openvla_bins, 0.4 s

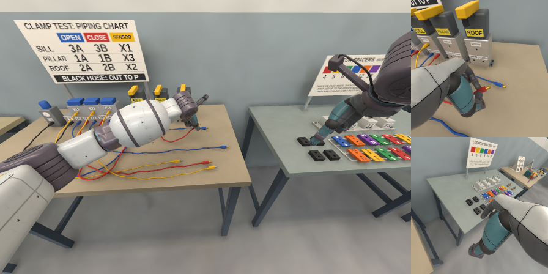R 363 -8 437, -18 66 73, 83 -30 47, 60, tips 22 3 153, 21 113 154, 9 54 92. L -58 -49 791, 36 61 71, 63 40 -66, 0, tips 25 -42 133, 27 -70 136, 9 -56 79. Base. Head -4 40. Camera 532, 0 -77 -64

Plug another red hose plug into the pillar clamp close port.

128 128 128 128 128 128 130 128 128 128 128 128 128 128 128 128 91 128 126 115 92 87 0 129 127 128 129 129 128 128 128 128 128 128 128 128 128
